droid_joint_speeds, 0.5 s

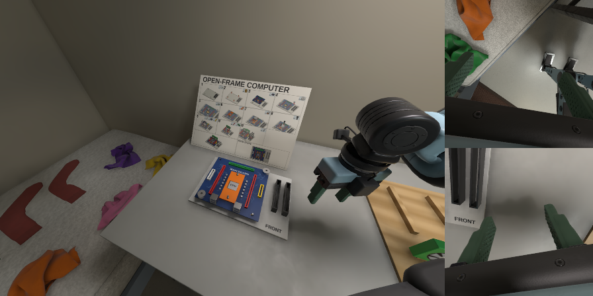R joints 114 72 -70 135 97 -100 68, 370 -305 107, 0 1 -100, -10 -100 -1, 64. L joints 126 94 -85 124 -85 98 -150, 358 460 102, -1 0 -100, 0 -100 0, 110. Torso joints 333. Base. Camera 221 -15 442, 74 -13 -66, -17 -99 0

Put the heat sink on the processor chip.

[-0.13, 0.85, 0.09, -0.01, 0.05, 0.12, -1.26, 0.42, 0.00, 0.00, 0.00, 0.00, 0.00, 0.00, 0.00, 0.00, 0.000, 0.000, 0.000, 0.000]
